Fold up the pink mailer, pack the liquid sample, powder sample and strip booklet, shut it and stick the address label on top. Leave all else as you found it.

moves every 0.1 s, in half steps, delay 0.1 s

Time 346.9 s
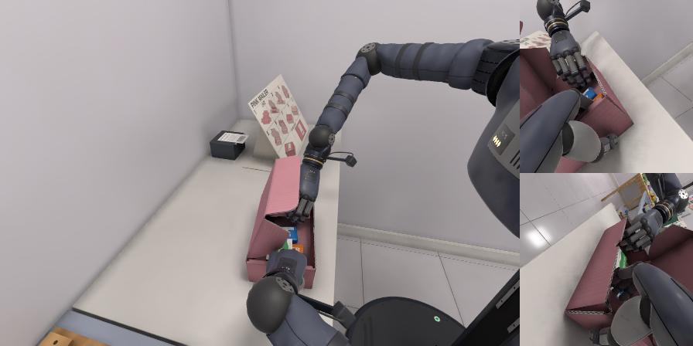C534 R523624382466594498481491402056t513511625i522582625m504581627r487582620l473574609e586539459 L514629330505597522471523407005t516460623i521440624m504442624r488437621l473441609e556592243

R502474498479498504500t501494499i500509500m500509499r500509501l500512500e545542520 Lt499490496i500507497l499500500
R504472499477498504500t502495499i499508500m500508498l500510500e551548519
R502474498479500504500t503497500i499503500m500503499
R500480500481500503500t503501500i499497500m500499500r500499500
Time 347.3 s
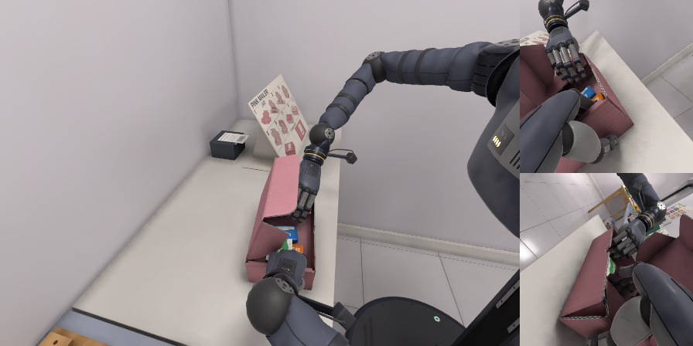C534 R523619381464592483482476405074t514502624i522592625m504590625r487592621l473587609e596548463 L514629330505597522471523407005t516461623i521440623m504442624r488437621l473441609e556592242

R500488500t502503500m500497500r500496500l500502500
R500496500496500501500t501505500i500497500
Rt501505500l500502500
Rt501506500
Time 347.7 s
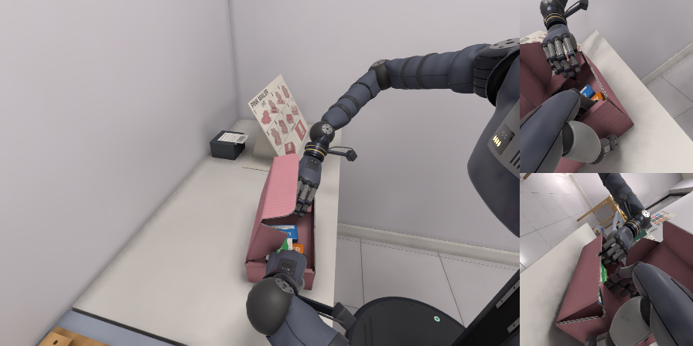C534 R523617381462590477483469406071t516502624i521588625m504588625r487588621l473589609e599552463 L514629330505597522471523407005t516461623i521440623m504442624r488437621l472441609e556592242

R500502498498500500500t500507501
R502504498489502504500
R504508501480502511500t500508501
R506512501476502512500
